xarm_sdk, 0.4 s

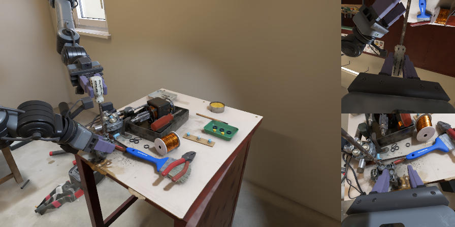R 304 56 57, 5 72 -70, 100 -8 -2, 50. L 262 92 206, 92 -31 -26, 32 95 0, 28. Base. Camera 768 -255 440, -51 72 -47, 81 59 1
right.set_servo_cartesian([303.7, 55.8, 57.2, -178.8, -45.8, 84.4])
right.set_gripper_position(455)
left.set_servo_cartesian([262.1, 92.2, 205.6, -179.8, 75.0, 161.8])
left.set_gripper_position(251)
base.move(0.0, 0.0, 0.0)

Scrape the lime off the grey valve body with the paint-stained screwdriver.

right.set_servo_cartesian([303.1, 54.6, 50.8, -179.8, -45.0, 84.9])
right.set_gripper_position(452)
left.set_servo_cartesian([288.0, 71.9, 204.6, -179.8, 75.0, 161.8])
left.set_gripper_position(0)
base.move(-0.1, -0.1, 0.0)
